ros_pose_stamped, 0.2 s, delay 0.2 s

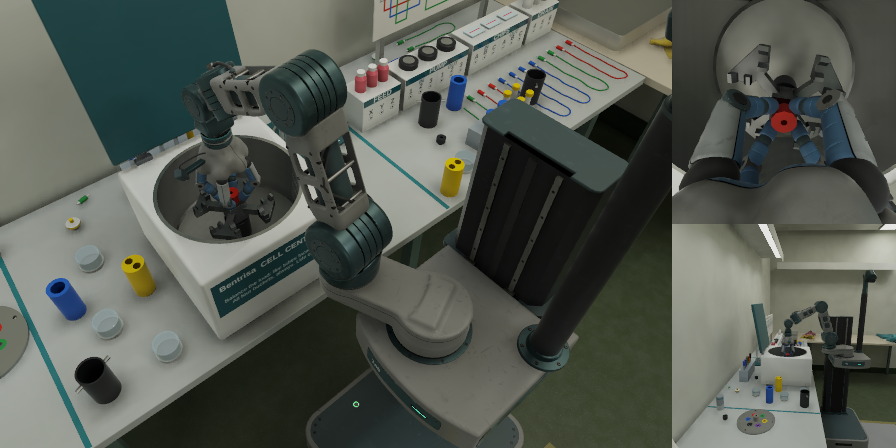R 166 -495 196, 0 0 -100, -61 -79 0, 27, tips 0 -23 156, 23 0 157, 0 23 156, -23 0 157. Base. Camera 494 269 1053, -40 -50 -77, -77 64 -1
pose: {position: {x: 0.1658, y: -0.4947, z: 0.1958}, orientation: {x: 0.947, y: -0.321, z: -0.002, w: 0.000}}
gripper: {position: 0.0271}
thumb: {thumb_x: 0.0000, thumb_y: -0.0229, thumb_z: 0.1562}
index: {index_x: 0.0225, index_y: 0.0000, index_z: 0.1566}
middle: {middle_x: 0.0000, middle_y: 0.0233, middle_z: 0.1564}
ring: {ring_x: -0.0229, ring_y: 0.0000, ring_z: 0.1569}
base: {forward: 0.0000, left: 0.0000, turn_left: 0.000}

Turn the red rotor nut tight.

pose: {position: {x: 0.1657, y: -0.4948, z: 0.1996}, orientation: {x: 0.943, y: -0.333, z: -0.002, w: 0.000}}
gripper: {position: 0.0294}
thumb: {thumb_x: 0.0000, thumb_y: -0.0252, thumb_z: 0.1563}
index: {index_x: 0.0248, index_y: 0.0000, index_z: 0.1567}
middle: {middle_x: 0.0000, middle_y: 0.0256, middle_z: 0.1566}
ring: {ring_x: -0.0253, ring_y: 0.0000, ring_z: 0.1570}
